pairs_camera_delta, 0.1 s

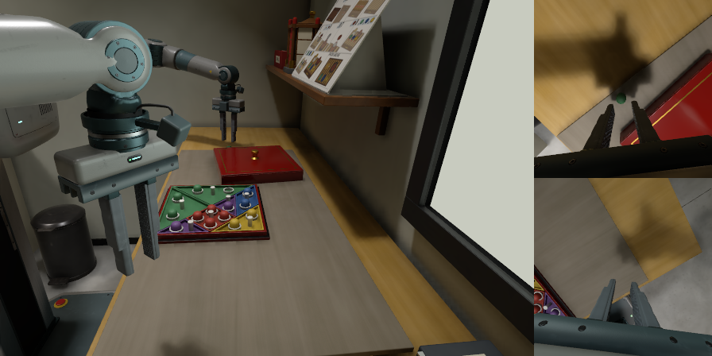R -180 110 423, -4 92 40, -55 31 -78, 31. L -165 -172 1302, -4 92 40, 92 19 -34, 36. Base. Camera 1247, 4 -92 -40

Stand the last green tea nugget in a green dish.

R: position x=+0 y=+0 z=+0 rotation rx=+0.1 ry=+0.0 rz=+0.0 | L: position x=+1 y=+1 z=+12 rotation rx=+0.5 ry=+0.1 rz=-0.1 | base forward=+0 left=+0 turn_left=+0.0
